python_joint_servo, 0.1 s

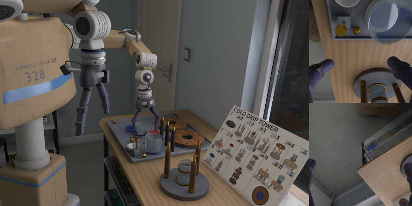R joints 125 22 -102 103 -84 31 79, 365 -183 398, 0 0 -100, 0 100 0, 126, tips 0 -74 146, 0 74 147. L joints 84 58 -104 112 -63 -11 2, 358 328 153, 13 -13 -98, 75 66 1, 79, tips 0 48 146, 0 -47 147. Torso joints 649. Base. Camera 694 -810 687, -25 91 -33, 96 27 5
right.servo_j([2.176, 0.389, -1.777, 1.805, -1.474, 0.546, 1.385])
right.gripper.move(0.126)
right.move_thumb(0.000, -0.074, 0.146)
right.move_index(0.000, 0.074, 0.147)
left.servo_j([1.462, 1.017, -1.812, 1.948, -1.092, -0.199, 0.028])
left.gripper.move(0.079)
left.move_thumb(0.000, 0.048, 0.146)
left.move_index(0.000, -0.047, 0.147)
torso.move(0.649)
base.move(0.000, 0.000, 0.000)

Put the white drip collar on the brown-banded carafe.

right.servo_j([2.175, 0.389, -1.778, 1.804, -1.474, 0.544, 1.384])
left.servo_j([1.358, 1.230, -1.798, 2.152, -0.962, -0.392, 0.297])
